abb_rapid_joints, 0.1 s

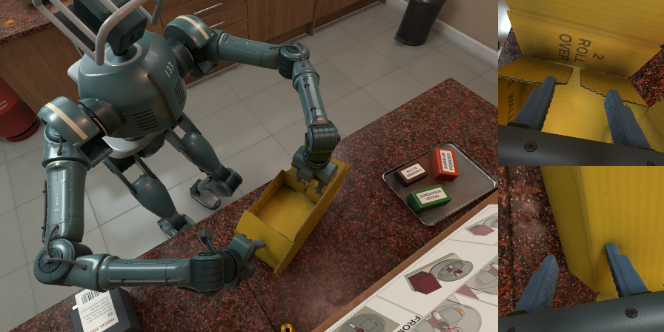R joints 80 43 -78 80 108 -70 32, 556 -143 91, 9 57 -82, -5 82 57, 52. L joints 90 23 -88 71 90 -92 -42, 554 119 83, -1 -1 -100, 100 0 -1, 54. Torso joints 262. Base. Camera 713 -310 849, -37 41 -84, 79 62 -5
T_ROB_R: MoveAbsJ [80.3,42.5,-77.9,80.5,107.5,-69.8,31.7], vmax, fine, tool0;
T_ROB_R: g_MoveTo 51.9;
T_ROB_L: MoveAbsJ [89.9,22.9,-87.5,71.2,90.0,-92.3,-42.0], vmax, fine, tool0;
T_ROB_L: g_MoveTo 54.2;
Set_torso [262.3];
Set_base [0.0,0.0,0.0];

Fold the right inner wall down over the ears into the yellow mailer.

T_ROB_R: MoveAbsJ [81.3,41.6,-81.0,86.0,100.4,-62.0,36.8], vmax, fine, tool0;
T_ROB_R: g_MoveTo 56.8;
T_ROB_L: MoveAbsJ [88.8,22.5,-88.0,69.9,90.1,-91.9,-42.8], vmax, fine, tool0;
T_ROB_L: g_MoveTo 56.3;
Set_torso [261.1];
